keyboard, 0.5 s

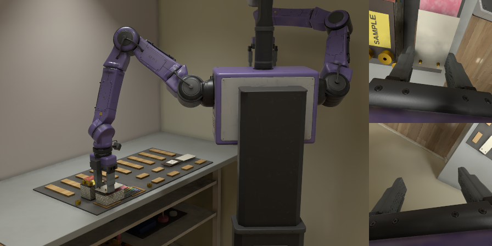R 337 217 1935, 0 100 0, -100 0 -1, 94. L -298 606 1512, 0 100 0, 78 0 -62, 55. Base. Camera 678, 0 24 97, 100 1 0

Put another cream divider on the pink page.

L> f8 x8
